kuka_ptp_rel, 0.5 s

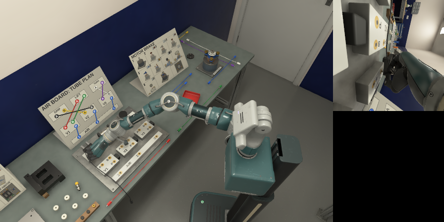R joints 91 19 -128 50 35 18 9, 810 -50 883, 82 4 -57, 0 100 7, 2, tips 15 33 108, 18 54 111, 7 45 62, -10 43 56, -22 42 51. Torso joints 655. Base. Camera 293 533 2100, 10 -61 -79, -99 -16 0

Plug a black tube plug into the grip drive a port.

PTP_REL {A1 -1.79, A2 0.59, A3 2.19, A4 -1.17, A5 0.64, A6 1.56, A7 -0.98}
GRIP(0.0)
SET_thumb({thumb_x 0.8, thumb_y 4.1, thumb_z -4.0})
SET_index({index_x 0.7, index_y -3.2, index_z -3.9})
